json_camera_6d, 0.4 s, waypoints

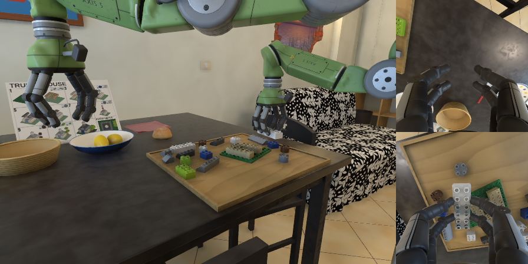R 254 -7 806, 2 97 26, -92 12 -38, 24, tips 18 -20 145, 18 21 146, -18 20 145, -18 -20 145. L -273 -31 470, 1 97 26, -55 22 -81, 44, tips 18 30 147, 18 -30 146, -18 -30 146, -18 30 146. Base. Camera 303, -1 -97 -26
{"right": {"position": [0.254, -0.007, 0.806], "rotation": [0.403, 0.230, -0.886, -0.915, 0.122, -0.384], "gripper": 0.024, "thumb": [0.018, -0.020, 0.145], "index": [0.018, 0.021, 0.146], "middle": [-0.018, 0.020, 0.145], "ring": [-0.018, -0.020, 0.145]}, "left": {"position": [-0.273, -0.031, 0.470], "rotation": [0.838, 0.137, -0.528, -0.546, 0.223, -0.808], "gripper": 0.044, "thumb": [0.018, 0.030, 0.147], "index": [0.018, -0.030, 0.146], "middle": [-0.018, -0.030, 0.146], "ring": [-0.018, 0.030, 0.146]}, "base": [0.000, 0.000, 0.000]}

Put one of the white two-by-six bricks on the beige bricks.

{"right": {"position": [0.200, -0.005, 0.829], "rotation": [0.699, 0.178, -0.693, -0.715, 0.189, -0.673], "gripper": 0.010, "thumb": [0.018, 0.013, 0.127], "index": [0.018, -0.025, 0.116], "middle": [-0.018, -0.024, 0.116], "ring": [-0.018, 0.024, 0.117]}, "left": {"position": [-0.273, -0.031, 0.470], "rotation": [0.838, 0.137, -0.528, -0.546, 0.223, -0.808], "gripper": 0.045, "thumb": [0.018, 0.030, 0.147], "index": [0.018, -0.030, 0.147], "middle": [-0.018, -0.030, 0.147], "ring": [-0.018, 0.030, 0.147]}, "base": [0.000, 0.000, 0.000]}
